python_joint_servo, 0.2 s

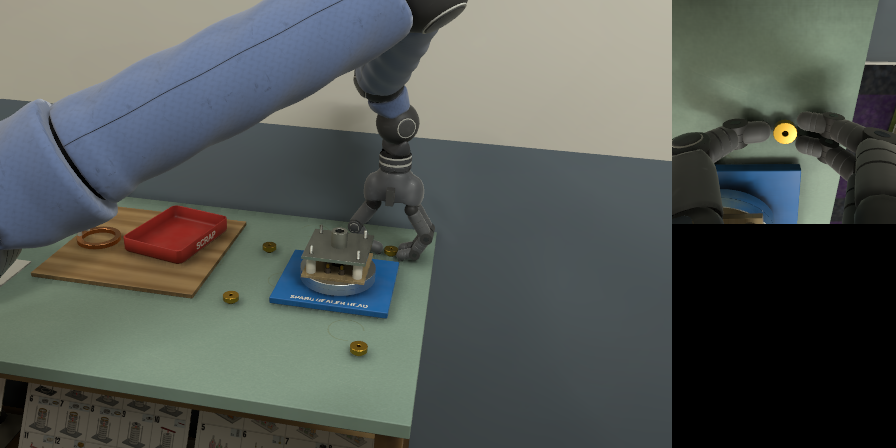R joints -11 119 -19 96 -57 24 -145, 534 -837 2, -1 -2 -100, -40 -92 2, 28, tips 0 -26 158, 15 24 160, -15 25 160. Torso joints 495. Base. Camera -600 -508 620, 89 -17 -43, -17 -98 4
arm.servo_j([-0.190, 2.076, -0.326, 1.678, -0.994, 0.417, -2.527])
arm.gripper.move(0.028)
arm.move_thumb(0.000, -0.026, 0.158)
arm.move_index(0.015, 0.024, 0.160)
arm.move_middle(-0.015, 0.025, 0.160)
torso.move(0.495)
base.move(0.000, 0.000, 0.000)

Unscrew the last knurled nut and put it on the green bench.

arm.servo_j([-0.191, 2.075, -0.325, 1.678, -0.994, 0.416, -2.526])
arm.gripper.move(0.031)
arm.move_thumb(0.000, -0.030, 0.159)
arm.move_index(0.015, 0.025, 0.160)
arm.move_middle(-0.015, 0.024, 0.160)
